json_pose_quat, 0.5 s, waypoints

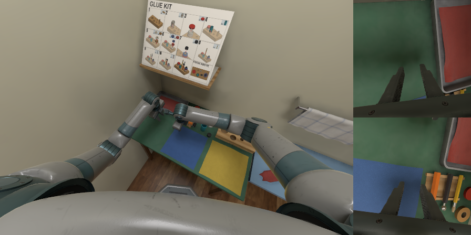R 571 21 70, 25 -1 -97, 90 -38 24, 39. L 638 179 70, 24 -4 -97, 89 -38 24, 39. Base. Head 6 54. Camera 129 8 799, 58 6 -81, 10 -100 0
{"right": {"position": [0.571, 0.021, 0.070], "rotation": [0.074, 0.824, 0.553, 0.103], "gripper": 0.039}, "left": {"position": [0.638, 0.179, 0.070], "rotation": [0.085, 0.826, 0.550, 0.090], "gripper": 0.039}, "base": [0.000, 0.000, 0.000], "head": [0.099, 0.947]}

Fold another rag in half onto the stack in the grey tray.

{"right": {"position": [0.447, -0.084, 0.040], "rotation": [-0.007, 0.832, 0.554, 0.045], "gripper": 0.053}, "left": {"position": [0.514, 0.072, 0.041], "rotation": [-0.001, 0.833, 0.552, 0.033], "gripper": 0.053}}
